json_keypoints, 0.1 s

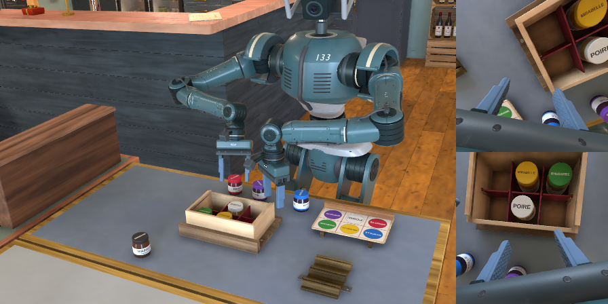R 409 -87 123, 32 19 -93, 50 -86 0, 70. L 448 92 124, 1 0 -100, -47 -88 -1, 69. Base. Camera 1511 840 840, -70 -60 -40, -63 77 -5
{"right": {"points": [370.4, -110.1, 234.4, 386.3, -48.5, 123.2, 431.3, -126.0, 122.9]}, "left": {"points": [447.6, 91.4, 243.5, 427.3, 52.6, 123.3, 469.5, 131.1, 123.8]}, "base": [0.0, 0.0, 0.000]}

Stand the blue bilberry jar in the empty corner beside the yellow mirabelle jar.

{"right": {"points": [346.5, -136.4, 234.0, 334.7, -89.4, 115.2, 384.8, -165.3, 114.9]}, "left": {"points": [387.2, 88.3, 239.0, 366.1, 49.5, 118.9, 408.3, 128.0, 119.2]}, "base": [-0.1, 0.0, 0.000]}
